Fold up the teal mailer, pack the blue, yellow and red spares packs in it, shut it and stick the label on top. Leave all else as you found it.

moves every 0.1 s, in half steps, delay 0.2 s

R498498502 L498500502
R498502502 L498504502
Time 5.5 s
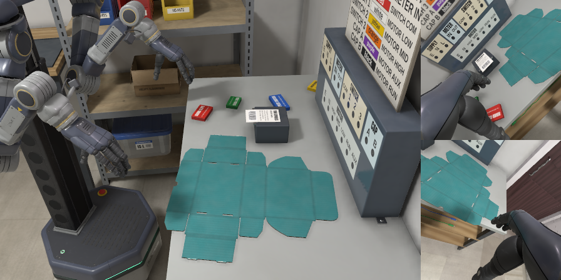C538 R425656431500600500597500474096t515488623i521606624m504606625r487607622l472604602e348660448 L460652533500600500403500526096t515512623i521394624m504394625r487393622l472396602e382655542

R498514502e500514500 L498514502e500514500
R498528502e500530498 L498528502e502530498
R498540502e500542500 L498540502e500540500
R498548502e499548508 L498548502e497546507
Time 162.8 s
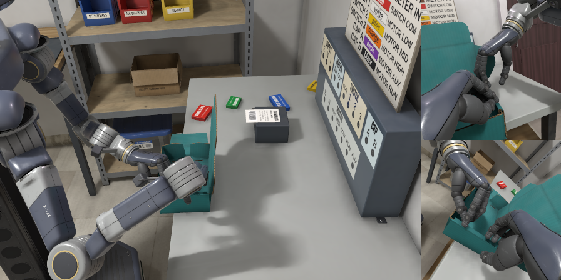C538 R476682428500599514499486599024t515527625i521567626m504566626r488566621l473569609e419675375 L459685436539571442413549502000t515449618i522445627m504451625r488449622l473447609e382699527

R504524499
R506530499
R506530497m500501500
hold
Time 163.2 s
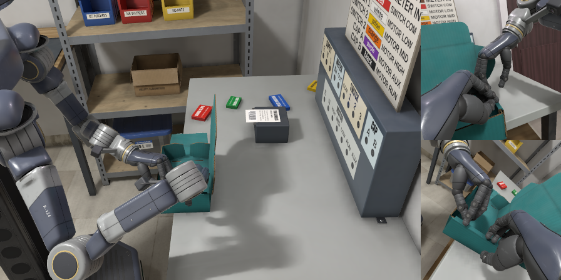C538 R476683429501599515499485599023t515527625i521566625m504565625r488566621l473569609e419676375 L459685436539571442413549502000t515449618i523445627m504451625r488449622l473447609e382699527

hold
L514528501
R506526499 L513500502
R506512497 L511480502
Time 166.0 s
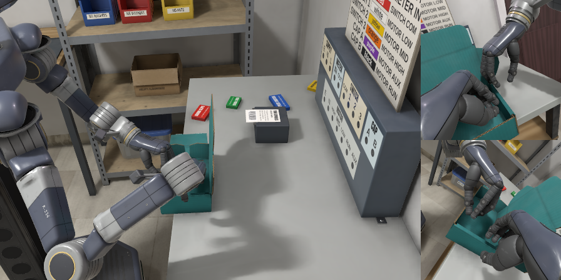C538 R474677427500599514499486599024t515527625i521567626m503567626r488566621l473569609e419671371 L460678440529584453408537510000t515462625i521450626m504450625r488449622l473447609e396692526

R481494487513524514500r500506500 L506498535520522511500t500521500i500477500m500477500r500476501l499479500
R479494484515528516500 L507498541523526512500t500525500i500476500m500478500r500476500l499478501
R479494484517530517500 L507498539524526512500t500526500i500474500m500478501r500476500l498475499
R481494485517530517500 L509498537524526510500t500521500i500478500m500478500r500483500l500481498
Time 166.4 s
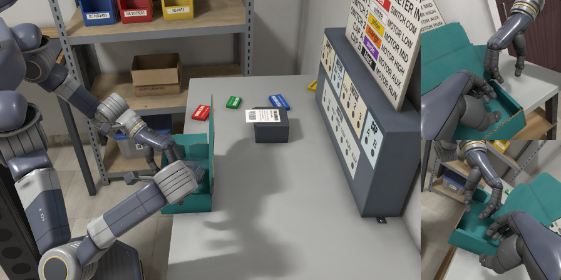C538 R471676425494598521513480597037t515521625i521573626m504572626r488573621l473576609e415674371 L460678446519590460408530524031t515477625i521430626m504431625r488430622l472429609e399690529

R483494485517530515500 L509500537524526508500r500485499l502489497
R485492484517528515500 L507502537523526506500i500495499r500491499l502495498
R485492486517528515500e465520506 L507502537525528504500l501497499
R487494486517528513500e463520509 L508502535525528502500
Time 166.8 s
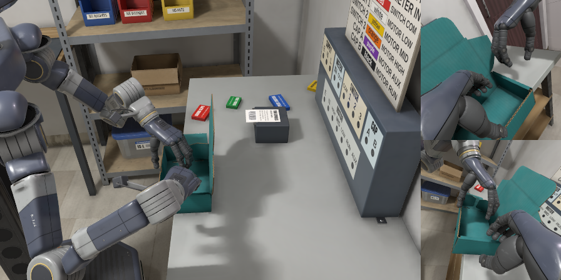C538 R467675421489592538540470586038t515520625i521573626m504573626r488573621l473576609e404681373 L462679455504597477414516549081t515502625i521405626m504406626r488406622l473408608e408682535

R489496486516528511500e466524514 L508504533523526502500
R492496487516526511500e469524518 L507506529518524501500
R492496489516526511500 L509508525516522499500
R492494489516526511500 L508510521512518498500
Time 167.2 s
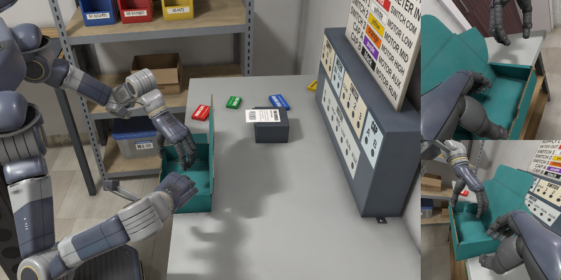C538 R465674419489585551560464571038t515520625i521573626m504573626r488573621l473576609e396686376 L464680463500600493426505567082t515502625i521405625m504405625r488404621l473404606e413676538

R494496489516526511500 L507512517508514499500
R496496491516526511500 L508516511504512499500
R497496492516526511500 L508526509502510500500
R499496492516526511500 L507542507500506500500
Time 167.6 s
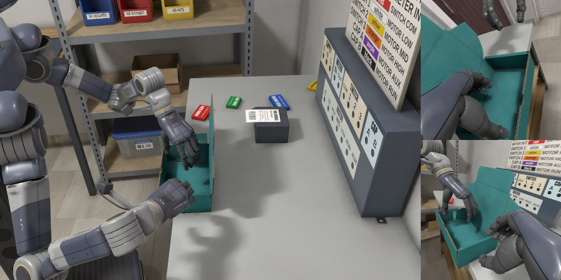C538 R465673417494577564576463553038t515520625i521573626m504573626r488573621l473576609e391691381 L467683467500600500435500576082t515502625i521405625m504405625r488404621l472404606e413674540

R503496493518526511500e488520537 L507556505500506500500
R507496493519528515500 L509568504
R511496494519528517500e498518535 L507564503
R515496493519526515500e507518537 L502538502
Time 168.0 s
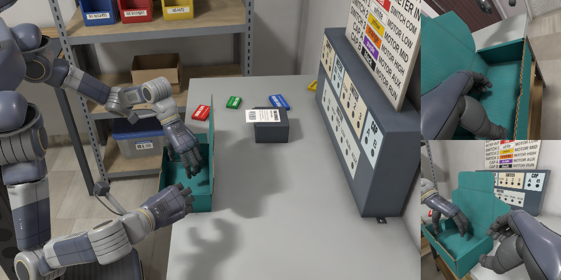C538 R466672415501567574589465531038t515520625i521573626m504573626r488573621l473576609e387696389 L469695468500600501438500579082t515502625i521405625m504405625r488404621l472404606e409679540

R517496493521526515500e504514536
R519496493521526515500
R521496492521526515500 Lm500499500
R523498492523526514500
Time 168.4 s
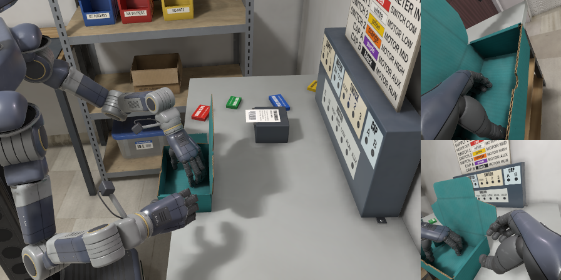C538 R471671414510555583596473507038t515520625i521573626m504573626r488573621l473576609e387699396 L469700468500600500438500578082t515502625i521405625m504405625r488404621l472404606e407681540

R525498491523528512500
R525500491522528510500
R525500491524528508500
R527500491524528508500
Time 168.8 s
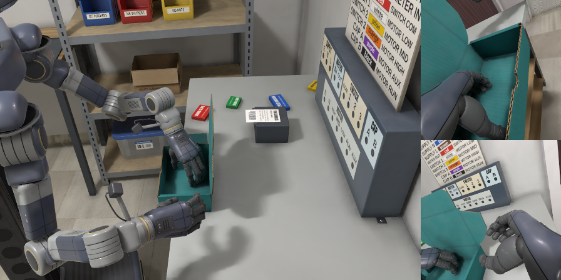C538 R477670412523542588597484483038t515520625i521573626m504573626r488573621l473576609e386701402 L469700468500600500438500578082t515502625i521405625m504405625r488404621l472404606e407681540

R529500491522528508500
R531500490521528506500
R531500490521528504500
R531500492519526503500
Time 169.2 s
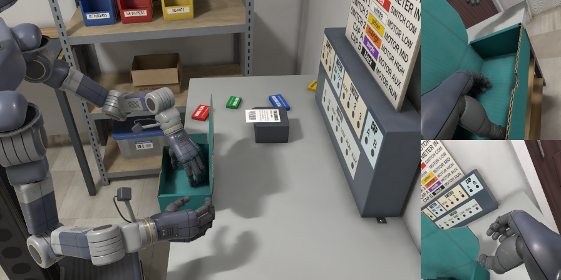C538 R485670409539528588592494461038t515520625i521573626m504573626r488573621l473576609e385702408 L469700468500600500438500578082t515502625i521405625m504405625r488404621l472404606e407681540

R531498494514522501500
R532496498508518501500
R536498506504516501500
R542498531502512500500
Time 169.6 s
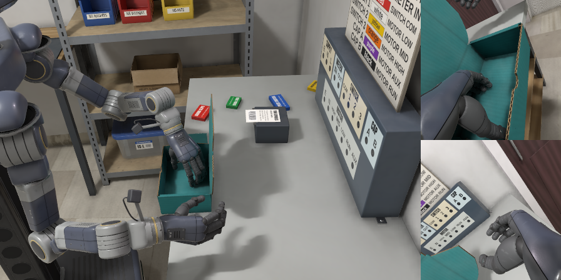C538 R492669407552520583585501447038t515520625i521573626m504573626r488573621l473576609e385703411 L469700468500600500438500578082t515502625i521405625m504405625r488404621l472404606e407681540

R539496548500508500500
R522496533500506500500
hold
hold
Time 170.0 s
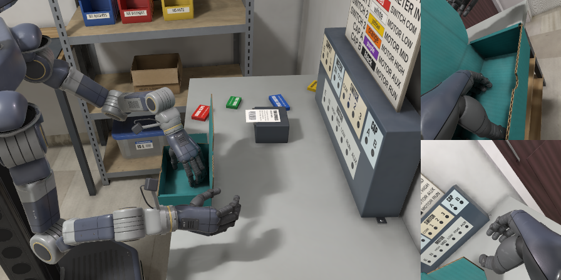C538 R501669414559519579580502440038t515520625i521573626m504573626r488573621l473576609e386702410 L470700468500600500438500578082t515502625i521405625m504404625r488404621l472404606e407681540

hold
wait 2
R496496501
hold
L498498500
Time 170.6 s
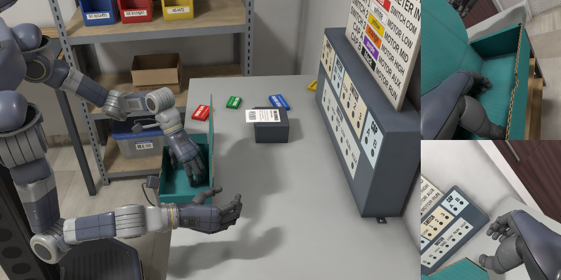C538 R501669414559519579580502440038t515520625i521573626m504573626r488573621l473576609e386702410 L469700468500600500438500578082t515502625i521405625m504404625r488404621l472404606e407681540

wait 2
L498500502
L498504502
L498510502
L498514502500502500500
R498500500 L498518500
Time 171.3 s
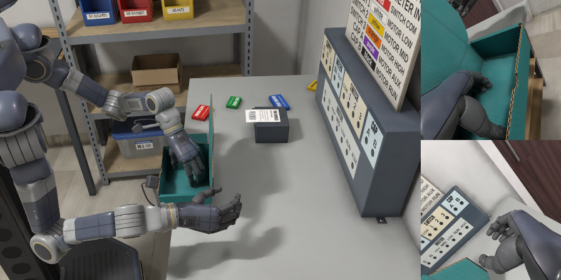C538 R501669414559519579580502440038t515520625i521573626m504573626r488573621l473576609e386702410 L470700468500600500438500578082t515502625i521405625m504405625r488404621l472404606e407681540

L496520501
L496522503t500499500
Lt500498500
hold
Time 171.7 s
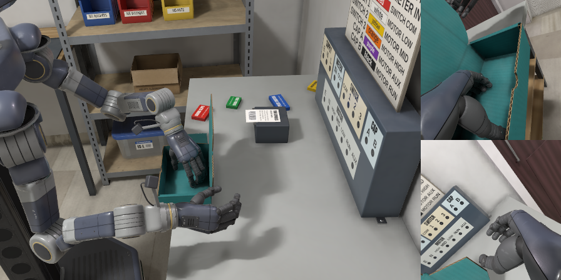C538 R500669414559518579580502440038t515520625i521573626m504573626r488573621l473576609e386702410 L470700468501600500439501579083t515503625i521405625m504406625r488404621l472404606e406681540

hold
R484504515499498504500 Lt500497500m500498502
R467506528499496508500 L496524503
R452504529501488506500
R448500528500480502500t500497500 Lt499495500m500497502
R459498532500472500500t500495500
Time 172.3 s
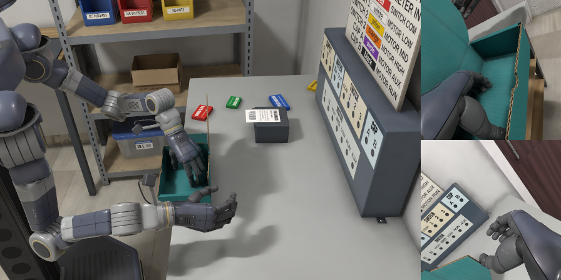C538 R495670417557521580581504441034t515524624i521574626m504573626r488573621l473576609e384703415 L470700467502600499439502579083t515504624i521405625m504406625r488404621l472404606e406682540

R473496533502468500500t500494500
R485494531502466500500t501495500 Lt499495501m500497502
R492494532502464502500t501495500e517494450 Lt499495501
R494496534502464502500t502495500e521490445
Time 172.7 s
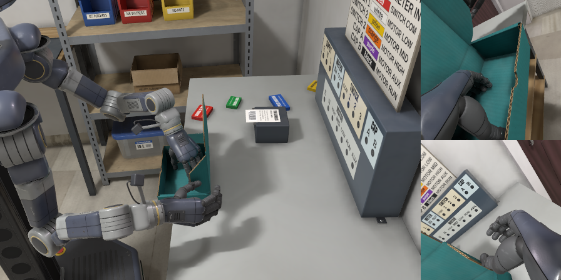C538 R487669423539520590591505460036t514522624i521574626m504573626r488573621l473576609e385703413 L470700468502600499439502579083t516503624i521405625m504405625r488404621l472404606e406682540

R498496535502466500500t502494501e523490449 Lt499494501m499496501
R502496536502466500500
R504496534502464500500t502495501 Lt499493501
R506498531502464500500
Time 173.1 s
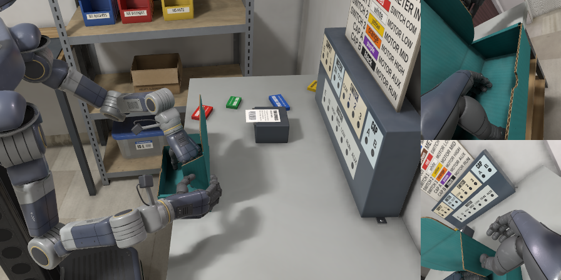C538 R485668431513518597599506485038t515520624i521574626m504573626r488573621l473576609e390700401 L470700468502600499439502579083t515503624i521405625m504406625r488404621l472404606e406682540

R507498527502468502500 Lm499496501
R507496517502476502500t501500500 Lt499493501
R508494499500488500500
R509494458498502500500t501501500 Lt499492501m500495501
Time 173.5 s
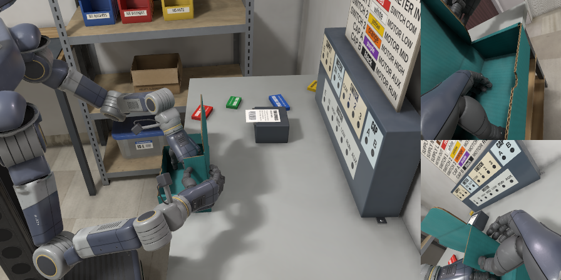C538 R485668436490517598599506509041t515517625i521573626m504573626r488573621l473576609e397697394 L470700468502600499439502579083t515503624i521405625m504405625r488404621l472404606e406682540

R512494421496512499500t501502500
R517494403487514498500t500503500e505476459
R520492407481510497500
R512494443486504499500t499502500 Lt498492501
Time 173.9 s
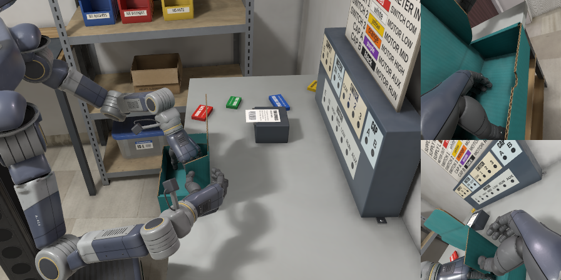C538 R487667428488518598599506511041t516517624i521574626m504573626r488573621l473576609e400694389 L470700468502600499439501579082t515502624i521405625m504405625r488404621l472404606e406682540

R505498481
Lm499496502
hold
hold
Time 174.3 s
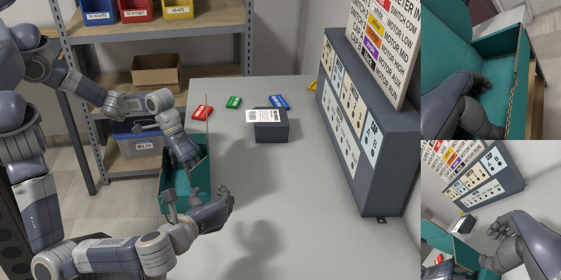C538 R490666415493527596600506506038t515520624i521574626m504573626r488573621l473576609e402689382 L470700468502600499438501579082t515502624i521405625m504405625r488404621l472404606e406682540

hold
R502502502
Lm499495501
R502502502
Lt498491501
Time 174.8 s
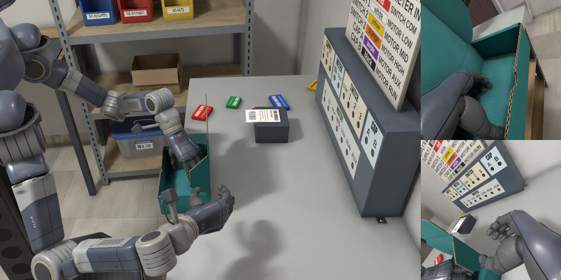C538 R490666415493527596600506506038t515520624i521574626m504573626r488573621l473576609e402689382 L470700468502600499439502579082t515502624i521405625m504405626r488404621l472404606e406682540

hold
Lm500495501
L498526500
Le487518484
Le483524475
R490500500498498500500t500496500i500504500m500505500r500505500l500504500 L498522500t499491500i500506500m500503500r500506500l500502501e486520476
R451500497489492496500t500487500i500512500m500513500r500513500l500513500 L498502500t500489500m500510500l500509503e498506486
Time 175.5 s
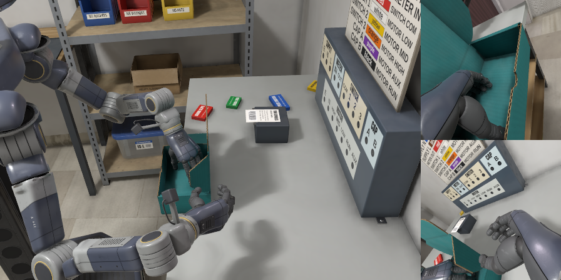C538 R490666415493527596600506506038t515520624i521574626m504573626r488573621l473576609e402689382 L470700468502600499438502579082t515502624i521405625m504405625r488404621l472404606e405684538

R409500492480484491500t500480500i500520500m500518500r500520500l500516499 L496476501503498504500t500494500i500505500r500505500
R389498494476480488500t500483500i500517500m500517500r500517500l500513498 L489440504500490502500t500495500i500505500m500505500r500505500l500504501
R386496496473480487500m500510499e456508504 L481412509498484498500i500502500m500499500l500501500
R392496497473480487500i500503499r500503500l500504498 L476410523495482495500t501484499i500508500m500503499r500503500
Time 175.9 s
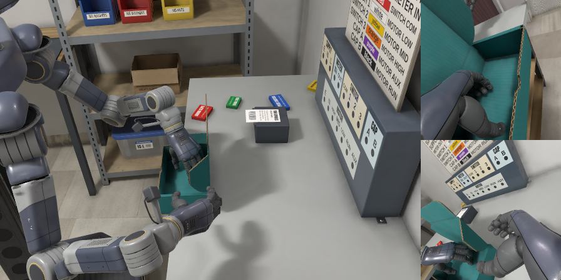C538 R475667413486539591599502515074t515502625i521592626m504591626r488593622l472593608e395692383 L469694468500600500436500577066t515494624i521412625m504413625r488411621l473412609e407683536

R406498499473478485500 L470424538490480492500t500499500i500501500m500501500
R427500501471478485500 L465452551488476490500t501489499i500507500m500505500
R448500503471478485500 L460474558488472490500t500507500i500498500m500501500
R471500507472478483500l499503499 L456486563488470490500
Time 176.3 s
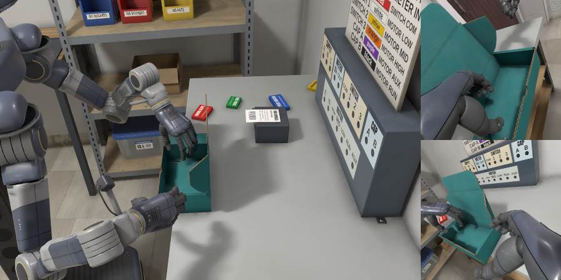C538 R454667413479559578595495529082t515499625i521595625m504595625r488596622l473593608e389693384 L463678475506600494425509565055t515486624i521417625m504414625r488414621l473412609e405683539

R488502512474480480500 L455490565488470490500m500499500
R496502523472482481500 L457494565488470488500
R500500533472482479500 L460498562487474486500
R502500542474482478500e514490487 L466506557489480482500
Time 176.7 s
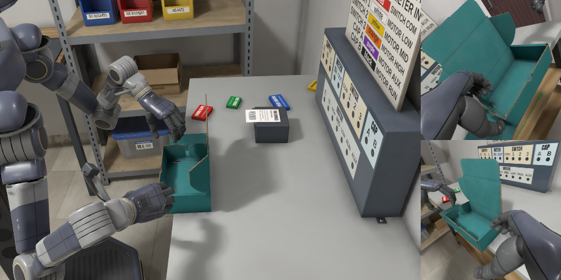C538 R451669414478577560589491545082t515499625i521595625m504595625r488596622l472596607e391691381 L455676489517598487413521545061t515491624i521415625m504415625r488414621l473412609e390693541

R501502551476484478500 L469512552492484479500
R501502553478484478500 L470520546494488477500
R503504552480486479500 L471528542494490477500
R505504550480488481500 L473536539494490477500
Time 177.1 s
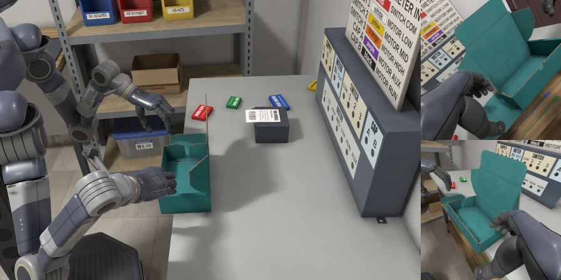C538 R452669423484589544581487557082t515499625i521595625m504595625r488596622l472596606e393689379 L449677499532593483412536532062t515492624i521415625m504415625r488414621l473412609e373700537

R504506546483490483500 L474542535494490477500
R506506546485490484500 L473548533494492477500e372458389
R516512554481490487500 L473558531495494474500e387444415
R526518566476490488500 L473568533497494472500e403442438
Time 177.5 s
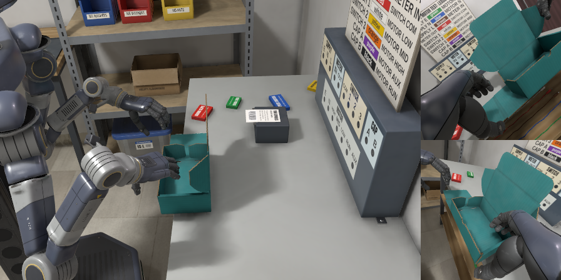C538 R453671433493595529574485566082t515499625i521595625m504595625r488596622l472596606e398688379 L444685507549585481418553524062t515492624i521415625m504415625r488414621l473412609e341701513

R535526571474490490500 L475574533497492470500e430452460
R541532570475490494500 L479578530495494470500e460466469
R544538563477490496500 L485572527497494474500
R536544544483490497500 L491540518499496482500
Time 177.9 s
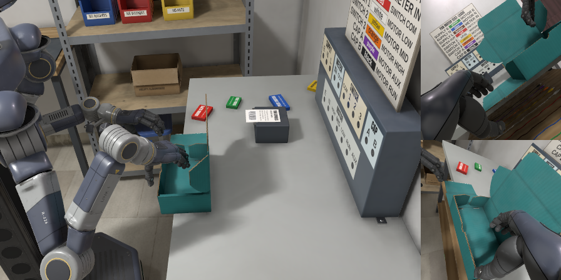C538 R462677448499600509566494575082t515499625i521595625m504595625r488596622l472596606e414682379 L439702515568570481432571517062t515492624i521415625m504415625r488414621l473412609e319688497

R529550523489490498500
R520556509496492499500e483516505 L498498500
R512560500500494500500
R507562495502496500500
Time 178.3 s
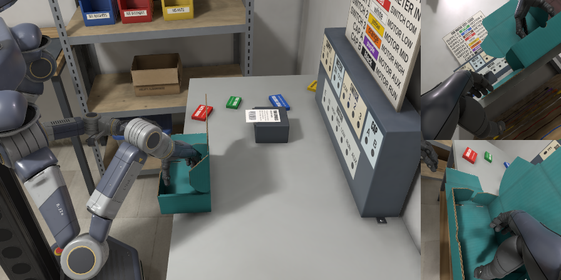C538 R469688454500600499560501580082t515499625i521595625m504595625r488596622l472596606e418682382 L438707517574565482437576515062t515492624i521415625m504415625r488414621l473412609e319687495

R505560495
R501538496
hold
hold
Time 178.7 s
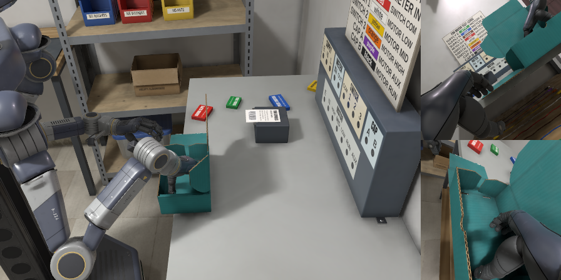C538 R470699453500600500559500581082t515499625i521595625m504595625r488596622l472596606e411687384 L438707517574565482437576516062t515492624i521415625m504415625r488414621l473412609e319687495

hold
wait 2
R496496501
hold
hold
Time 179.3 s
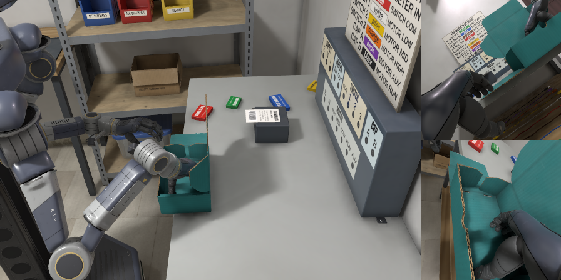C538 R470700453500600500559500581082t515499625i521595625m504595625r488596622l472596606e409688384 L438707517574565482437576516062t515492624i521415625m504415625r488414621l473412609e319687495

hold
R498502500
R498508500
R498512500
R498514500
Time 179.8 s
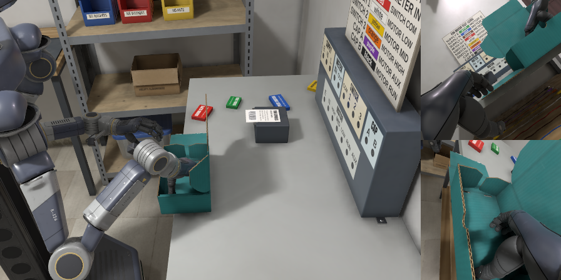C538 R470700453500600500559500581082t515499625i521595625m504595625r488596622l472596606e409688384 L438707517574565482437576516062t515492624i521415625m504415625r488414621l473412609e319687495

R498520500
R498526500m500501501
R498528498
Rm500502502
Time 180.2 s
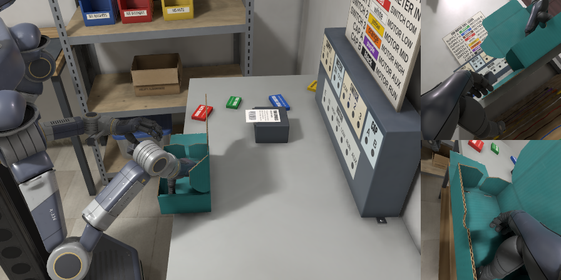C538 R470700453501600500559499581082t515497624i521595625m504594624r488596622l472596606e409689385 L438707517574565482437576516062t515492624i521415625m504415625r488414621l473412609e319687495

hold
R498528498500498502500m500503502
Rm500503502
Rt501502500
R500530498 L506522497500498500500t500499500i500501500m500501500r500502500l500501500
R500534498m501504502 L511560496
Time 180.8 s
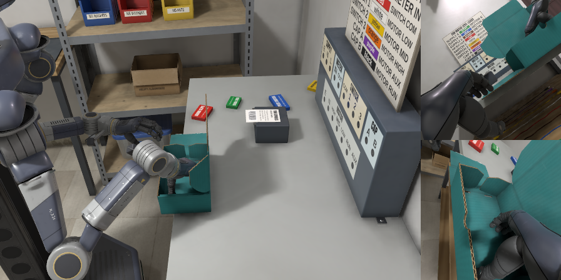C538 R470700453501600500559499581082t514497624i521596625m504594625r488596622l472596606e409689385 L438707517574565482437576516062t515492624i521415625m504415625r488414621l473412609e319687495

R499536496 L526572497l500501500
R498538498t501503501 L543550500
Rm500505502 L551522501
Rt502503501 L549500501
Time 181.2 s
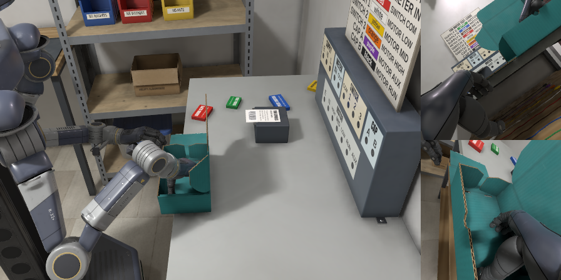C538 R470700453502600500559499581083t515497624i521596625m504594625r488596622l472596606e408689385 L443719517575564482438577515060t515491624i521416625m504416625r488416621l473413609e324691497

Rt502504501 L538472499
L521436494
Rm501506502 L513424494500504500500
L514438498500514500500
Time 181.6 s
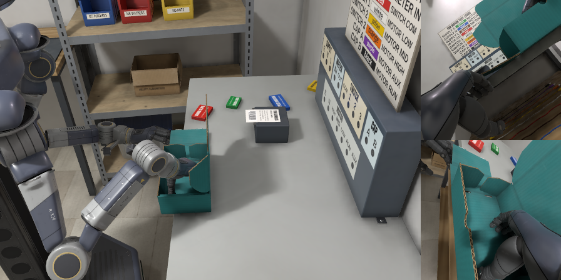C538 R470700453502600500559499581082t514498624i521596625m503594625r488596622l472596606e408689385 L450713516575564482438577515059t515491624i521416625m505417625r488416621l473413609e327694502

R500540498t503503501m502506502 L519458503500524502500
L521470502500532502500m499498500
L522474500500536502500
Rm502507502 L522472498500538502500
